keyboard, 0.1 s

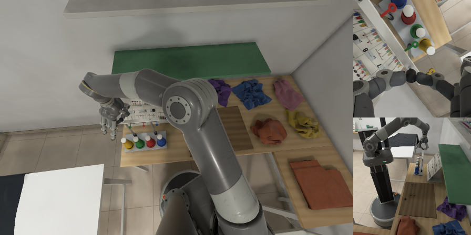R -305 680 315, -2 100 -4, -49 -4 -87, 15, tips 0 -22 157, 30 103 173, 0 16 159, -30 99 175. Base. Head 59 64. Camera 977, 0 90 44, 100 0 0

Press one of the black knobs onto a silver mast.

> a1 f5 x15
